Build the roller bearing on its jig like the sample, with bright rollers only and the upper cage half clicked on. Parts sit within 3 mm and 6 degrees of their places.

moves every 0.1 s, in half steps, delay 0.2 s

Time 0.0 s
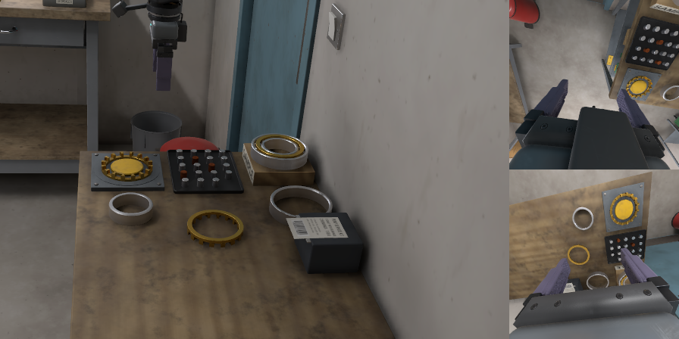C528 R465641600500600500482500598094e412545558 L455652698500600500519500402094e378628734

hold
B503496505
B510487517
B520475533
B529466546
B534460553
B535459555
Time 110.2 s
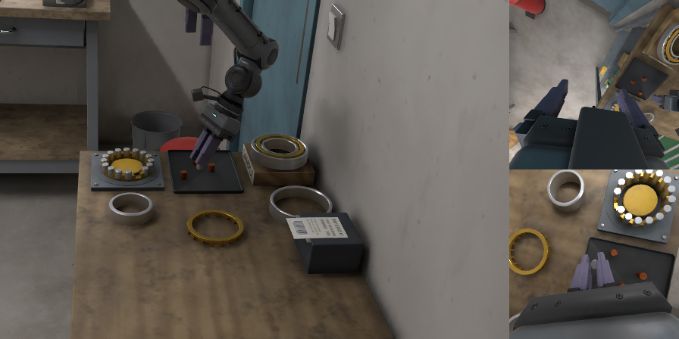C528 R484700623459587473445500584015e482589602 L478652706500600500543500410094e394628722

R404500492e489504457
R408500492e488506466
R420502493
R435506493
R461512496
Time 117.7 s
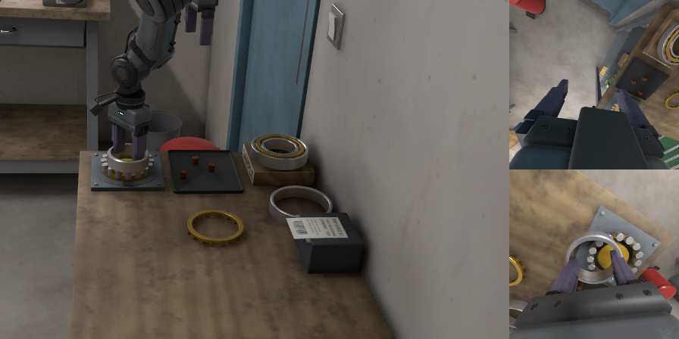C528 R446699622500600500423500564058e470583565 L477652707500600500543500410094e394628722

R494512520500492500500
R500512504
R501508502
hold
hold
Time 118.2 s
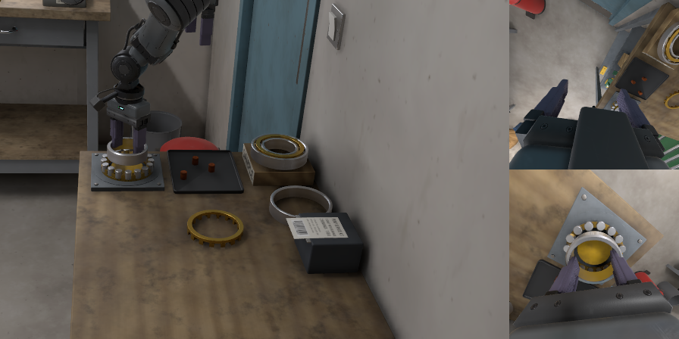C528 R444702633500600499417500556058e473590576 L477652706500600500543500410094e394628722

hold
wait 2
R500504500
R500510500
R500516500
R500518500
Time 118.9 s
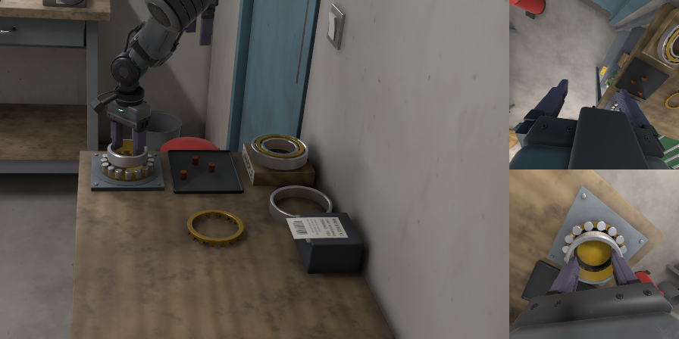C528 R444703633500600500418500557059e473590576 L477652706500600500543500410094e394628722

R499520498
R500518500
R502514499
R502508499
R499504498
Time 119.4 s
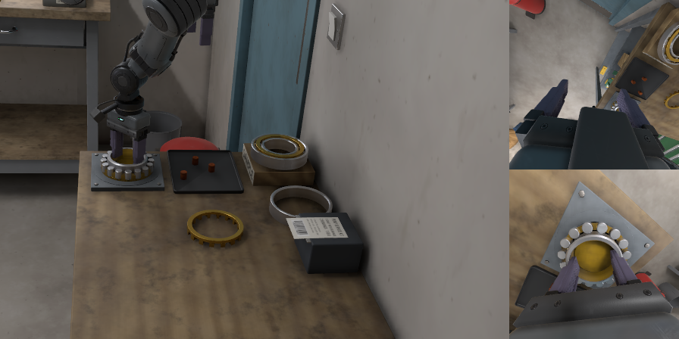C528 R444709633500600500417500556058e472593577 L477652707500600500543500410094e394628722

Re504496505
hold
hold
R500500500500500500490
R500500500500500500490
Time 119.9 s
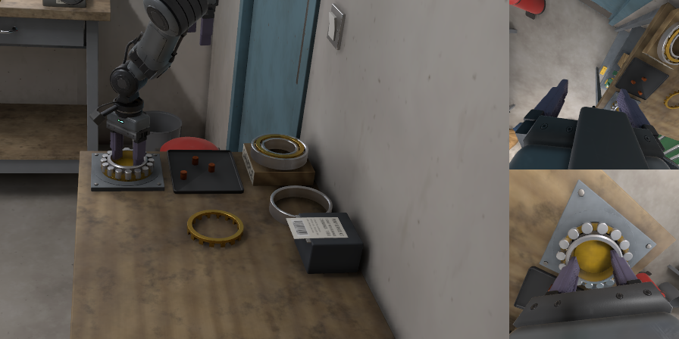C528 R444710633500600500417500556058e472593578 L477652707500600500543500410094e394628722

R500500500500500500490
hold
R500500500500500500496
hold
hold
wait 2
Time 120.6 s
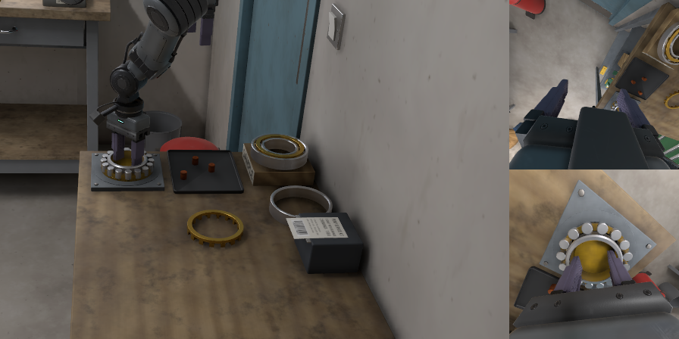C528 R444710633500600500417500556048e472593578 L477652706500600500543500410094e394628722

hold
R500476500500500500484
R507454497
R543462489500496500500
R579482481498494501500
R600494478500494500500
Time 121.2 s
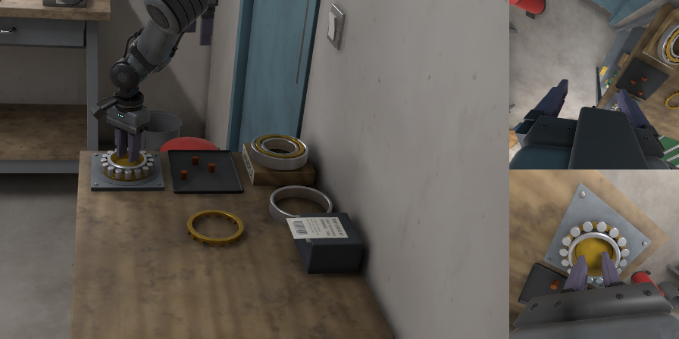C528 R446704632500600500417500556028e473589575 L477652706500600500543500410094e394628722

R604500476501492502500e507466486
R603502474501492502500e509472496
R606502477500492500500e509478500
R605504475499492498500
R605502475499492498500
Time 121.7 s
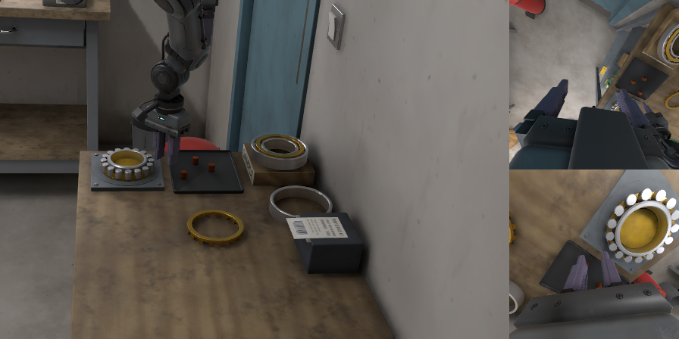C528 R470703627500600500414500551028e475581571 L477652706500600500543500410094e394628722

R605502475500492500500
R606502477500492500500
R604502478500494500500
R604502476500494500500e520498539
R604504476499492498500
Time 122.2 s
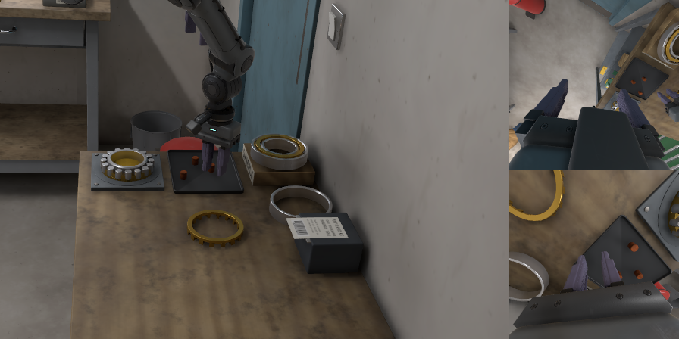C528 R500703620500600500410500544028e477579574 L477652706500600500543500410094e394628722

R604504476499492498500
R587508479500492500500
R568510484500492500500
R541514489499494498500
R522518494499494498500
